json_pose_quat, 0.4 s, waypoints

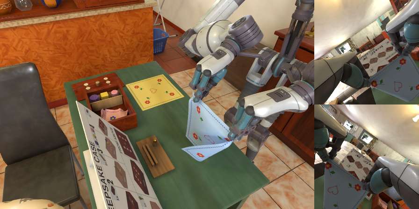R 651 43 278, 37 -3 -93, 93 -4 37, 0, tips 22 49 154, 25 67 156, 9 56 79. L 681 216 275, 35 -12 -93, -88 29 -37, 0, tips 20 -47 155, 25 -65 155, 9 -56 78. Base. Camera 1061 368 695, -44 -60 -67, -81 59 0
{"right": {"position": [0.651, 0.043, 0.278], "rotation": [0.141, 0.708, 0.680, 0.127], "gripper": 0.000, "thumb": [0.022, 0.049, 0.154], "index": [0.025, 0.067, 0.156], "middle": [0.009, 0.056, 0.079]}, "left": {"position": [0.681, 0.216, 0.275], "rotation": [0.109, -0.575, 0.796, -0.154], "gripper": 0.000, "thumb": [0.020, -0.047, 0.155], "index": [0.025, -0.065, 0.155], "middle": [0.009, -0.056, 0.078]}, "base": [0.000, 0.000, 0.000]}

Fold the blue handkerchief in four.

{"right": {"position": [0.602, 0.085, 0.217], "rotation": [0.136, 0.710, 0.680, 0.127], "thumb": [0.022, 0.062, 0.150], "index": [0.027, 0.056, 0.152]}, "left": {"position": [0.634, 0.259, 0.215], "rotation": [0.105, -0.576, 0.797, -0.151], "gripper": 0.001, "thumb": [0.022, -0.064, 0.150], "index": [0.027, -0.053, 0.151], "middle": [0.009, -0.056, 0.079]}}
